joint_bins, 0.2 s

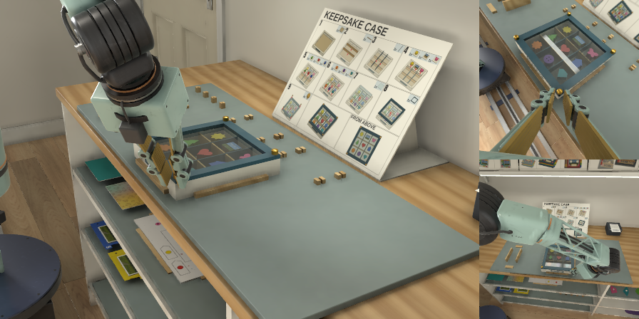R joints 117 54 74 27 71 -136, -235 -830 73, 50 5 -86, 9 -100 0, 22. Torso joints 48. Base. Camera -1074 -1293 546, 84 33 -43, 37 -93 0

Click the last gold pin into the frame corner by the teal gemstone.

128 128 128 128 128 128 37 128 128 128 128
